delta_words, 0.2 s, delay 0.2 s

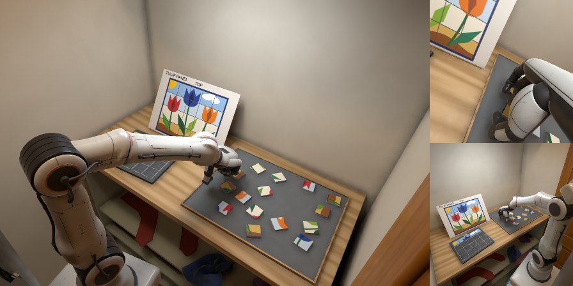R 35 807 804, -9 99 9, 65 -1 76, 30, tips 23 31 157, 23 102 159, 9 62 105, -14 57 94, -31 56 84. Base. Camera 858, 2 62 78, 100 -4 0

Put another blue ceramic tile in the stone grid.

R right 76 down 3 near 55 tipnear 1 cw 3 close 1t500500500i500500500m500500500r500500500l500500500
